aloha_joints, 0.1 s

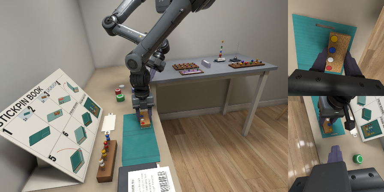R joints 57 11 -121 113 5 -87 59, 319 71 147, 68 20 -71, 68 -54 50, 0. L joints 75 23 -127 82 -46 -8 -150, 439 176 21, 0 0 -100, -86 51 0, 43. Torso joints 726. Base. Camera 748 651 453, -49 -73 -48, -80 59 -8
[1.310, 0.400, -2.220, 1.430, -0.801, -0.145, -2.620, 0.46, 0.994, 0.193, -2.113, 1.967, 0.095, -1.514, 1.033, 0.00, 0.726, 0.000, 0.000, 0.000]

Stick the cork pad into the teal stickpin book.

[1.298, 0.391, -2.223, 1.408, -0.792, -0.142, -2.627, 0.36, 0.994, 0.193, -2.113, 1.967, 0.095, -1.513, 1.033, 0.00, 0.726, 0.000, 0.000, 0.000]
